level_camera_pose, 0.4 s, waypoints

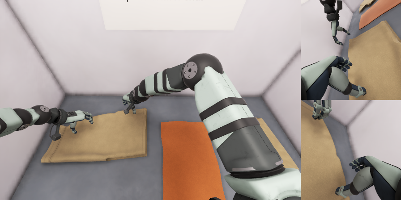R -107 608 477, 1 100 0, -66 1 75, 67, tips 13 -1 104, 18 79 105, 3 79 105, -11 80 102. L -314 603 360, -1 100 1, -72 0 -69, 67, tips 13 1 104, 18 -79 105, 4 -79 105, -11 -80 102. Base. Head -17 49. Camera 1524, 0 75 66, 100 0 0
R473652369501600500434501575067t500500500i500500500m500500500r500500500 L422651340499600501428500431067t500500500i500500500m500500500r500500500 B500500500 E500500

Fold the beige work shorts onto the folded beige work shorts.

R466654360500600500408500539068 L436654330500600501404500471067
